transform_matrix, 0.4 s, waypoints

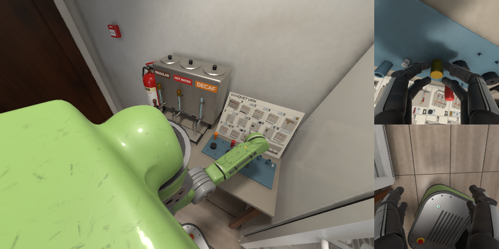R 224 -234 436, -3 -15 -99, -89 -45 9, 126, tips 18 -74 147, 18 74 147, -18 74 147, -18 -74 147. L 569 270 803, 25 27 -93, -74 67 0, 23, tips 18 20 146, 18 -19 146, -18 -19 146, -18 19 146. Base. Head 58 46. Camera 74 69 1501, 37 59 -72, 85 -53 0
right matrix: 0.458 -0.889 -0.029 0.224 -0.881 -0.449 -0.148 -0.234 0.119 0.093 -0.989 0.436; gripper: 0.126; thumb: 0.018 -0.074 0.147; index: 0.018 0.074 0.147; middle: -0.018 0.074 0.147; ring: -0.018 -0.074 0.147
left matrix: -0.625 -0.738 0.255 0.569 -0.685 0.675 0.274 0.270 -0.375 -0.003 -0.927 0.803; gripper: 0.023; thumb: 0.018 0.020 0.146; index: 0.018 -0.019 0.146; middle: -0.018 -0.019 0.146; ring: -0.018 0.019 0.146
base: 0.000 0.000 0.000
head: 1.017 0.797

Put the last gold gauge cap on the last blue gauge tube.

left matrix: -0.628 -0.733 0.263 0.569 -0.680 0.681 0.273 0.270 -0.380 -0.007 -0.925 0.795; gripper: 0.026; index: 0.018 -0.021 0.147; middle: -0.018 -0.021 0.147; ring: -0.018 0.021 0.147
